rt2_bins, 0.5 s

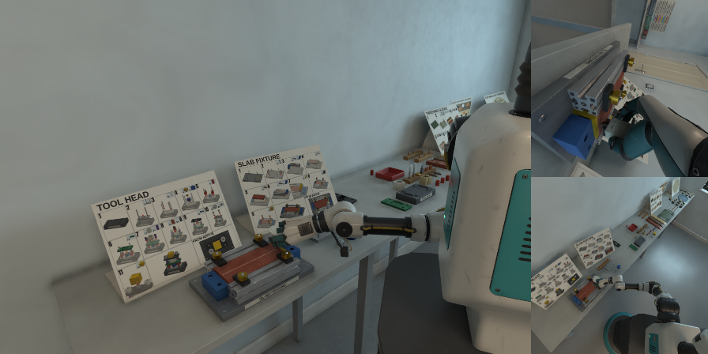R 476 -393 103, 77 -41 -48, 48 88 2, 28, tips 16 26 124, 22 70 125, 5 69 125, -10 43 56, -22 42 51. Base. Camera 133 490 664, 37 -86 -35, -92 -38 -4

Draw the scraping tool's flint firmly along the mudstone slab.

0 132 133 145 138 146 129 220 128 128 128 128 128 128 128 128 128 128 128 128 128 128 128 128 128 128
